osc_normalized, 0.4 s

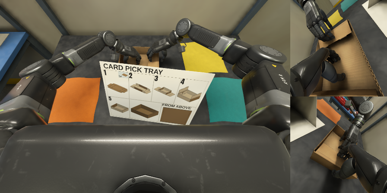R 521 -71 63, 0 5 -100, 3 100 5, 53, tips 15 13 124, 21 81 125, 4 82 125, -13 81 121, -27 83 110. L 529 83 17, 1 0 -100, -23 97 -1, 50, tips 15 -14 124, 21 -79 125, 4 -79 125, -12 -80 122, -28 -82 109. Base. Head 0 66. Camera 58 0 573, 39 0 -92, 0 -100 0

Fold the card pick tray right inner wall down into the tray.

[0.004, 0.012, -0.050, -0.041, 0.001, -0.006, 0.74, 0.011, 0.158, -0.037, 0.000, -0.097, -0.012, 0.000, -0.063, -0.008, 0.000, -0.048, 0.000, 0.001, -0.056, 0.000, -0.002, -0.002, 0.002, 0.000, 0.000, 0.000, 0.01, 0.000, 0.000, 0.000, 0.000, 0.000, 0.000, -0.007, 0.000, 0.005, 0.000, 0.000, 0.000, 0.000, 0.000, 0.000, 0.000, 0.000, 0.000, 0.000, 0.000]
